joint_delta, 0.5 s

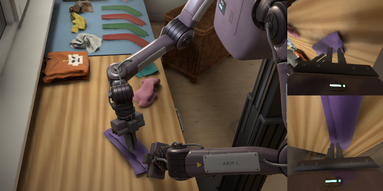R joints 24 0 -34 57 -66 -49 -25, 416 69 827, -14 38 -91, -88 -47 -7, 7. L joints -4 41 -30 93 -46 -16 71, 366 142 821, 18 -55 -82, 27 83 -50, 15. Torso joints 888. Base. Camera 502 819 1717, -12 -75 -65, -99 14 3

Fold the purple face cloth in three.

R478563506581473491513504 L566509428527473401391500 B500500500
